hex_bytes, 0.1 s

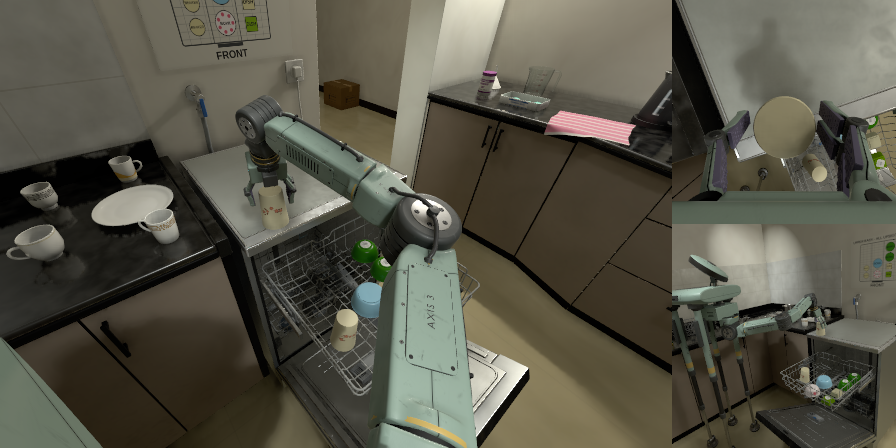R -169 421 632, -11 94 32, 95 0 31, 85. Base. Head 32 39. Camera 1343, 0 63 78, 100 0 0

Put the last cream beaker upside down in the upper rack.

8098028168037F07FF7B0800800800800800
